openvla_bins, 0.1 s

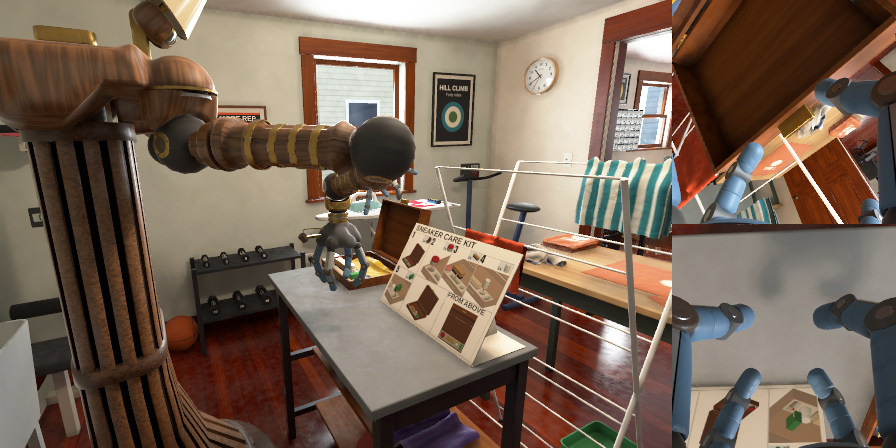R 12 167 1054, 3 98 22, 39 -21 90, 80, tips 0 -50 178, 49 0 179, 0 50 179, -49 0 179. L 243 -124 1496, 52 77 38, -38 -19 91, 77, tips 0 52 179, 143 0 161, 0 -45 178, -144 0 159. Base. Camera 539, -3 -97 -22

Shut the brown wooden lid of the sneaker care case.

128 128 128 128 128 128 105 128 128 128 128 128 128 128 128 128 128 128 128 136 126 129 128 128 128 88 128 124 127 126 128 130 128 134 127 131 128 131 128 128 128
